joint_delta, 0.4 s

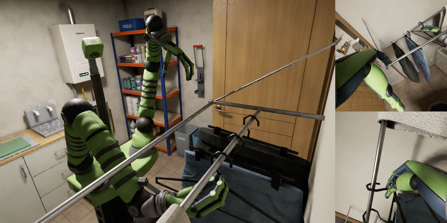R joints -19 31 -32 105 -28 -67 122, 777 -210 1363, 49 77 41, 84 -54 0, 5, tips 15 30 146, 23 52 144, 6 48 143. L joints -44 1 6 74 -40 91 38, 426 116 1542, 0 0 -100, -100 0 0, 118, tips 15 27 141, 23 -110 144, 6 -110 144. Torso joints 535. Camera 941 -600 1723, -58 72 -37, 80 60 -8

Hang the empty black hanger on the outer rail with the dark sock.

R497492501498498510501495t500504500i499498500m500498499
